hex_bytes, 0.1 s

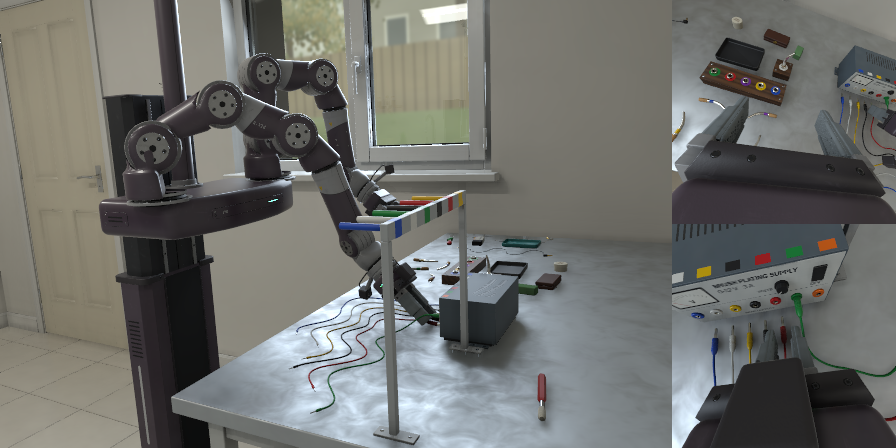R 170 421 1175, 62 70 -36, -49 -1 -87, 22. L 179 283 1514, 72 61 -32, -38 -3 -92, 94. Base. Camera 1243, -1 18 98, 100 6 0

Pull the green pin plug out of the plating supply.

86A80F7AA800800800C2C800800800800800800000800800800
